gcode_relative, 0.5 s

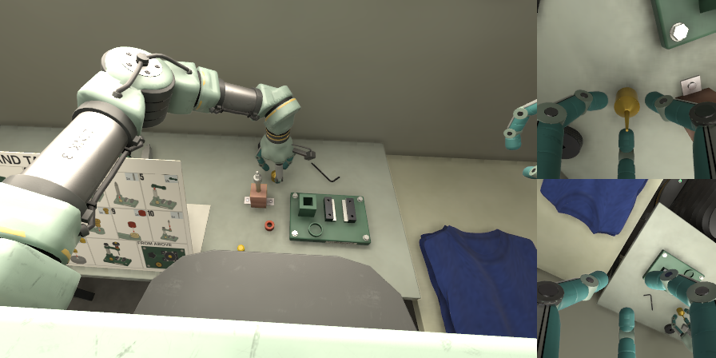R 360 -393 350, 0 0 -100, 0 100 0, 45, tips 0 -31 147, 26 15 146, -26 15 146. L 533 2 43, 0 0 -100, -99 -16 0, 46, tips 0 31 147, 27 -15 147, -27 -15 147. Base. Head 3 56. Camera 97 1 650, 55 3 -83, 5 -100 0

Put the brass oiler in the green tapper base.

T1 G91 G1 X0.0 Y0.0 Z0.0 A0.0 B0.0 C0.0 S45.5
T2 G91 G1 X-0.3 Y-0.3 Z-6.9 A0.0 B0.0 C0.0 S37.5
T2 M100 (thumb) 0.0 -4.8 -0.1
T2 M100 (index) -3.7 2.8 0.1
T2 M100 (middle) 4.3 2.1 -0.1
